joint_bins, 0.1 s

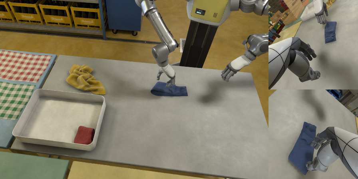R joints 97 42 -105 84 121 -46 -47, 695 -111 96, 7 -27 -96, -3 96 -28, 50, tips 13 18 134, 25 84 136, 7 84 135, -11 84 131. L joints 66 83 -72 131 69 -45 32, 570 244 175, -1 -1 -100, -76 65 0, 44, tips 14 -21 134, 25 -81 135, 7 -81 135, -11 -82 131. Torso joints 717. Base. Camera 1540 46 1065, -57 -24 -79, -40 92 1

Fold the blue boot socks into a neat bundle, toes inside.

120 136 137 126 137 129 120 123 128 128 128 128 128 128 128 128 128 128 128 128 128 128 128 128 128 128 128 109 128 128 128 128 128 128 128 128 128 128 128 128 128 128 128 128
